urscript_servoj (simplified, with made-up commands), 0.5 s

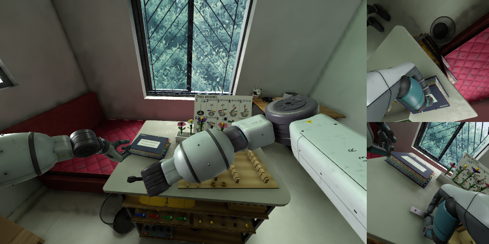R joints 121 16 -116 119 39 -88 123, 614 87 4, 8 0 -100, 98 -16 8, 2, tips 24 40 133, 27 71 135, 8 54 86. L joints 116 71 -102 115 -117 37 50, 771 319 92, 94 -25 -25, 30 19 94, 0, tips 21 -43 153, 24 -73 155, 9 -54 93. Torso joints 385. Base. Head 0 32. Camera 242 0 577, 85 0 -53, 0 -100 0
right: servoj([2.1077, 0.2867, -2.0163, 2.0732, 0.6877, -1.5328, 2.1401])
right: rq_move(251)
right: set_thumb([0.024, 0.040, 0.133])
right: set_index([0.027, 0.071, 0.135])
right: set_middle([0.008, 0.054, 0.086])
left: servoj([2.0172, 1.2363, -1.7867, 2.0029, -2.0433, 0.6520, 0.8733])
left: rq_move(255)
left: set_thumb([0.021, -0.043, 0.153])
left: set_index([0.024, -0.073, 0.155])
left: set_middle([0.009, -0.054, 0.093])
set_torso([0.385])
set_base([0.000, 0.000, 0.0000])
set_head([-0.0015, 0.5590])

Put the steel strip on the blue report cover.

right: servoj([2.1189, 0.2931, -2.0003, 2.0859, 0.7038, -1.5433, 2.1311])
right: rq_move(255)
right: set_thumb([0.024, 0.047, 0.130])
right: set_index([0.028, 0.065, 0.132])
right: set_middle([0.009, 0.054, 0.079])
left: set_thumb([0.022, -0.043, 0.153])
left: set_middle([0.008, -0.054, 0.093])
set_head([-0.0025, 0.5617])
